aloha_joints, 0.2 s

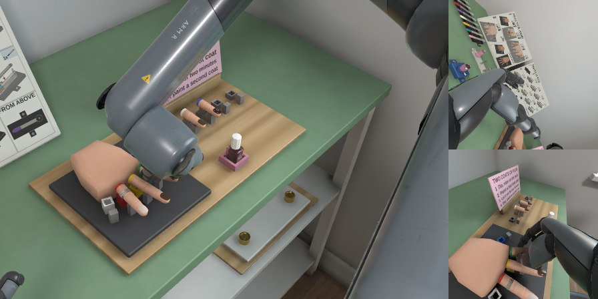R joints 90 53 -113 107 -117 80 10, 489 -215 63, 44 5 -90, -17 -98 -14, 2, tips 16 33 123, 25 59 125, 6 45 63, -14 43 56. L joints -34 22 0 130 -88 22 -142, 441 168 267, 48 -86 15, -86 -43 28, 96, tips 17 13 122, 29 -106 123, 6 -107 125, -18 -107 121. Torso joints 684. Base. Camera 133 280 702, 31 -65 -69, -87 -49 8
[-0.601, 0.386, 0.007, 2.273, -1.531, 0.390, -2.485, 1.00, 0.017, 0.013, 0.122, 0.029, -0.106, 0.123, 0.006, -0.107, 0.125, -0.018, -0.107, 0.121, 1.568, 0.924, -1.979, 1.863, -2.037, 1.402, 0.176, 0.02, 0.016, 0.033, 0.123, 0.025, 0.059, 0.125, 0.006, 0.045, 0.063, -0.014, 0.043, 0.056, 0.684, 0.000, 0.000, 0.000]

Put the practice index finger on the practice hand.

[-0.601, 0.386, 0.007, 2.273, -1.531, 0.390, -2.485, 1.00, 0.017, 0.013, 0.122, 0.029, -0.106, 0.124, 0.006, -0.107, 0.125, -0.018, -0.107, 0.121, 1.558, 0.915, -1.981, 1.853, -2.043, 1.397, 0.180, 0.00, 0.019, 0.047, 0.119, 0.024, 0.046, 0.119, 0.006, 0.045, 0.063, -0.013, 0.043, 0.056, 0.684, 0.000, 0.000, 0.000]
